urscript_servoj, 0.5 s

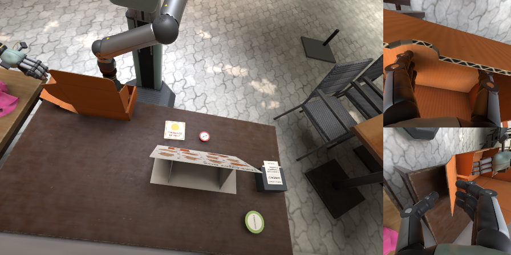R joints 89 70 -112 86 -53 41 23, 498 -356 123, 1 67 -74, 1 74 67, 34, tips 0 -27 145, 23 25 146, 0 25 146, -23 25 146. L joints 85 3 -114 88 -65 -14 97, 493 -29 20, 17 1 -99, -20 98 -3, 126, tips 0 75 145, 23 -73 147, 0 -74 147, -23 -74 147. Torso joints 755. Base. Camera 1052 326 883, -48 9 -87, -12 98 16
servoj([1.5616, 1.2268, -1.9475, 1.4986, -0.9248, 0.7178, 0.3938]) # right
rq_move(187) # right
set_thumb([0.000, -0.027, 0.145]) # right
set_index([0.023, 0.025, 0.146]) # right
set_middle([0.000, 0.025, 0.146]) # right
set_ring([-0.023, 0.025, 0.146]) # right
servoj([1.4850, 0.0514, -1.9971, 1.5433, -1.1281, -0.2442, 1.7008]) # left
rq_move(0) # left
set_thumb([0.000, 0.075, 0.145]) # left
set_index([0.023, -0.073, 0.147]) # left
set_middle([0.000, -0.074, 0.147]) # left
set_ring([-0.023, -0.074, 0.147]) # left
set_torso([0.755])
set_base([0.000, 0.000, 0.0000])

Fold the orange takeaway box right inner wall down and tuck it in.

servoj([1.4065, 0.9993, -2.0002, 1.0944, -0.8258, 1.0364, 0.2308]) # right
rq_move(176) # right
set_thumb([0.000, -0.030, 0.145]) # right
set_index([0.023, 0.028, 0.146]) # right
set_middle([0.000, 0.028, 0.146]) # right
set_ring([-0.023, 0.028, 0.146]) # right
servoj([1.4717, 0.0568, -2.0071, 1.5428, -1.1053, -0.2597, 1.6914]) # left
rq_move(20) # left
set_thumb([0.000, 0.065, 0.149]) # left
set_index([0.023, -0.066, 0.150]) # left
set_ring([-0.023, -0.073, 0.147]) # left
set_base([0.000, 0.000, -0.0002])
